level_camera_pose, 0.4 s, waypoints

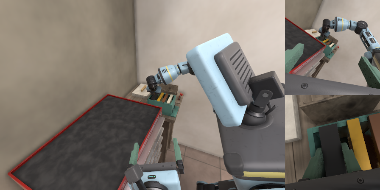R 104 600 952, 22 84 50, 91 0 -41, 36. L 33 340 251, 11 7 99, 96 -28 -8, 110. Base. Camera 1523, -1 53 85, 100 2 0
R526650488522584550591500459036 L508585313511507599596472492110 B500500500

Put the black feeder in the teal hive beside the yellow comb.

R526646488521584550592501460051
